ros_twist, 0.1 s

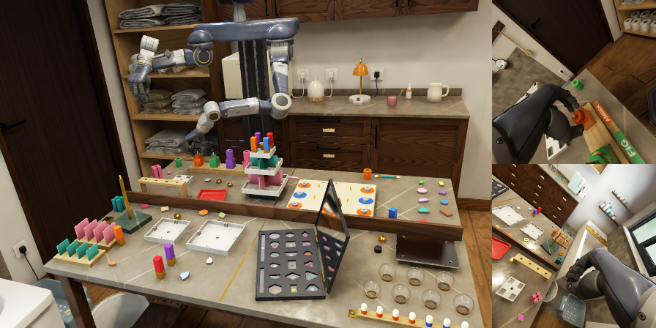R 583 -240 380, 5 0 -100, 100 0 5, 5, tips 14 36 125, 24 55 126, 6 57 126, -10 42 60, -22 40 55. L 445 -112 87, 4 0 -100, 9 100 0, 32, tips 15 -23 124, 24 -70 125, 7 -70 126, -10 -41 63, -22 -40 57. Base. Camera 1916 733 752, -85 -35 -40, -34 93 -9

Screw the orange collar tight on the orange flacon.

right_twist: {linear: {x: -0.001, y: -0.005, z: -0.001}, angular: {x: 0.00, y: 0.00, z: 0.00}}
right_gripper: {position: 0.000}
right_thumb: {thumb_x: 0.000, thumb_y: 0.000, thumb_z: 0.000}
right_index: {index_x: 0.000, index_y: 0.000, index_z: 0.000}
right_middle: {middle_x: 0.000, middle_y: 0.000, middle_z: 0.000}
right_ring: {ring_x: 0.000, ring_y: 0.000, ring_z: 0.000}
right_little: {little_x: 0.000, little_y: 0.000, little_z: 0.000}
left_twist: {linear: {x: 0.001, y: -0.007, z: 0.001}, angular: {x: -0.04, y: 0.03, z: 1.72}}
left_gripper: {position: 0.032}
left_thumb: {thumb_x: 0.000, thumb_y: 0.000, thumb_z: 0.000}
left_index: {index_x: 0.000, index_y: 0.000, index_z: 0.000}
left_middle: {middle_x: 0.000, middle_y: 0.000, middle_z: 0.000}
left_ring: {ring_x: 0.000, ring_y: -0.001, ring_z: 0.014}
left_little: {little_x: -0.001, little_y: 0.003, little_z: 0.011}
cmd_vel: {linear: {x: 0.000, y: 0.000}, angular: {z: 0.00}}
